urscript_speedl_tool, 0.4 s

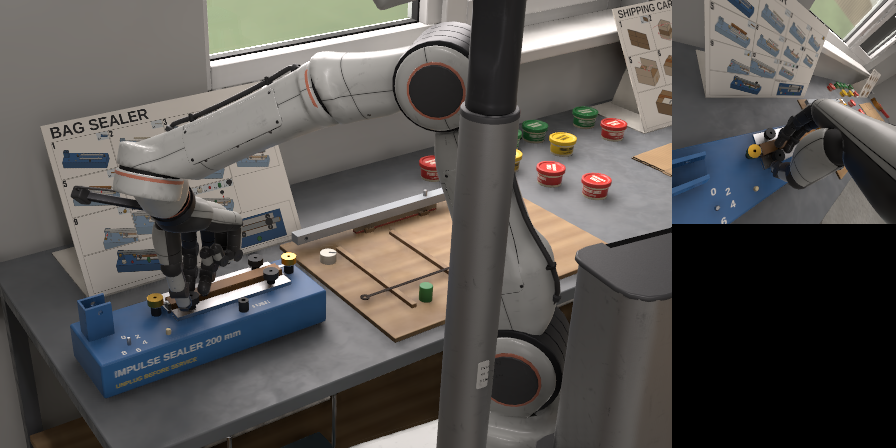R -214 784 1269, 1 100 -1, 27 1 96, 26, tips 21 43 176, 34 90 179, 9 90 178, -14 57 94, -31 56 85. Base. Camera 887, 0 47 88, 100 -1 0

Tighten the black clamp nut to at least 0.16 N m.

speedl(in_tool([-0.003, 0.000, 0.000, 0.00, 0.00, -1.64]), a=5)
rq_move(207)
set_thumb([0.000, 0.000, 0.000])
set_index([0.000, 0.000, 0.000])
set_middle([0.000, 0.000, 0.000])
set_ring([0.000, 0.000, 0.000])
set_little([0.000, 0.000, 0.000])
set_base([0.000, 0.000, 0.000])
